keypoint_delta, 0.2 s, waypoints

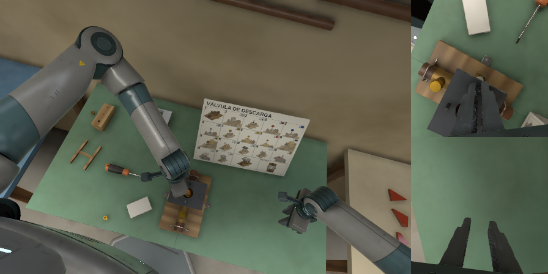R 378 889 133, 0 100 0, 48 0 88, 31. L -26 898 231, -1 100 -1, -40 1 92, 8. Base. Camera 1037, 9 89 45, 100 -10 0

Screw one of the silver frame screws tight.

R500500500500500500500500500 L499501500506500493499499506 B500500500
